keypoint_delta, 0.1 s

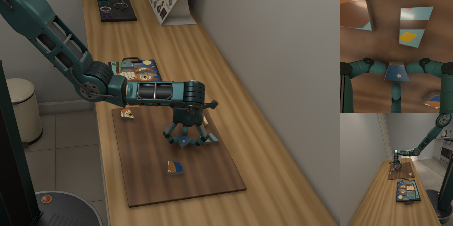R 103 788 842, 0 100 0, -6 0 -100, 41, tips 0 -29 136, 25 14 136, -25 14 136. Base. Camera 809, 4 63 78, 100 -7 0

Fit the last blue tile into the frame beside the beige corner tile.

R500505500500500493501500507t500505500i496498500m504498500
